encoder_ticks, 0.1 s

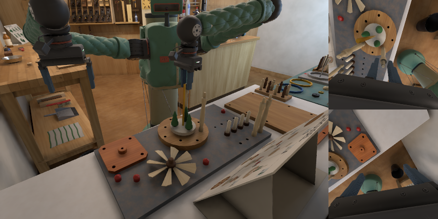R joints 117 58 -100 85 -77 104 -152, 816 -490 1071, 0 0 -100, 0 -100 0, 110. L joints 118 18 -105 93 116 -83 1, 749 -89 1004, 0 0 -100, -93 -36 0, 25. Torso joints 472. Camera 1395 -320 1287, -85 18 -50, 22 98 -2
3374,2702,915,3015,1168,3228,316,110,3396,2250,849,3110,3372,1109,2061,25,472

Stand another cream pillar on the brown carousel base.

3374,2702,915,3015,1168,3228,316,110,3396,2249,849,3110,3371,1109,2062,33,472
